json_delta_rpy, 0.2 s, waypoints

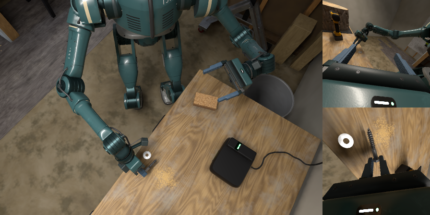R 637 -124 55, 42 33 -85, 69 49 53, 18. L 404 186 267, 20 -97 -13, -98 -21 5, 110. Camera 739 -71 954, -38 7 -92, 17 99 1

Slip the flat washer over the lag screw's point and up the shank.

{"right": {"position": {"x": -2.8, "y": -1.6, "z": 12.7}, "rotation": {"roll": 6.2, "pitch": 2.5, "yaw": -6.4}, "grip": 0.00}, "left": {"position": {"x": 21.7, "y": -42.4, "z": -21.4}, "rotation": {"roll": 2.6, "pitch": 1.0, "yaw": 1.5}}}
